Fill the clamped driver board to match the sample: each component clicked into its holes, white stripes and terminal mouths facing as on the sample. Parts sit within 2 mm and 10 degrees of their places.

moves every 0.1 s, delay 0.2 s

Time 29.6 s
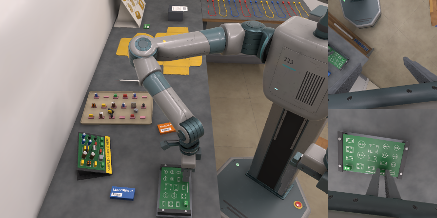C543 R523739408501600500505500600015e483641477 L588661335500600500573500432128e671606320

hold
hold
R501502501
R501505501
R501507501
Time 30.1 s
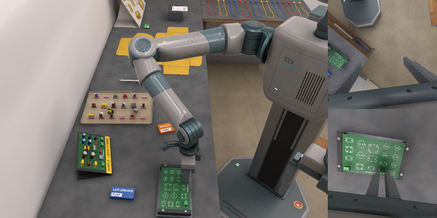C543 R523740408501600500505500600015e483642477 L588661335500600500573500432128e671606320

R501509501
hold
R500508501
R500503501e500499499
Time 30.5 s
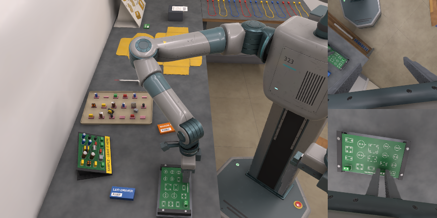C543 R523741408500600500505500600015e483643477 L589661335500600500573500432128e671606320

R500498502
R500497502
hold
hold
hold
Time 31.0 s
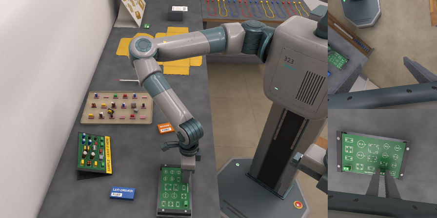C543 R523741408501600500505500600015e483642477 L588662335500600500573500432128e671606320

R501497501500500500510
R501497501500500500506
R501497501
hold
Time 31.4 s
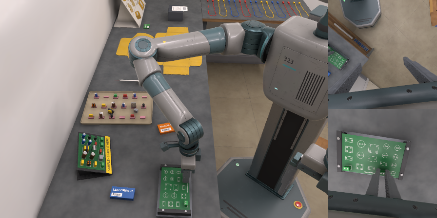C543 R523741408501600500505500600026e483642477 L588661335500600500573500432128e671606320

R500495500
R500487500
R500475501
R501463501
